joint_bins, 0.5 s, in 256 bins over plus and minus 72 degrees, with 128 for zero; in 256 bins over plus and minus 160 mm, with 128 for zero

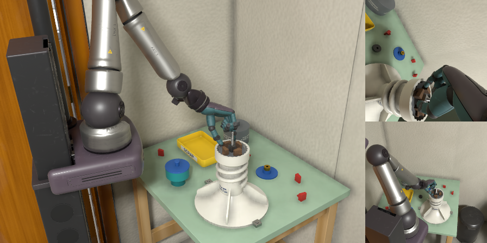R joints -64 31 -55 139 12 -16 -16, 432 4 881, 13 -49 -86, 96 26 0, 21, tips 15 22 124, 15 72 126, 6 43 74, -10 40 66, -21 39 60. Torso joints 646. Base. Camera -4 -1044 1577, 24 84 -48, 96 -29 -4

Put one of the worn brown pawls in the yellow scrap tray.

129 129 129 128 128 127 128 44 128 132 128 129 123 128 128 128 128 128 128 128 128 128 128 128 128 128 128
